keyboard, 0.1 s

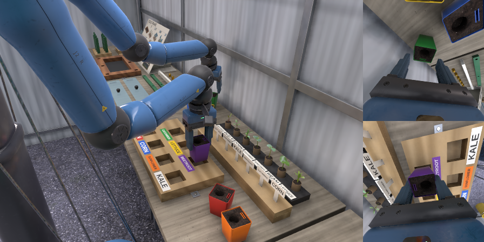R 50 505 723, 0 100 0, -92 0 -39, 56. L 133 506 1169, 13 94 31, -92 0 39, 67. Base. Camera 1457, -1 50 86, 100 1 0

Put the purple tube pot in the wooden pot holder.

R> f3 w1 x3
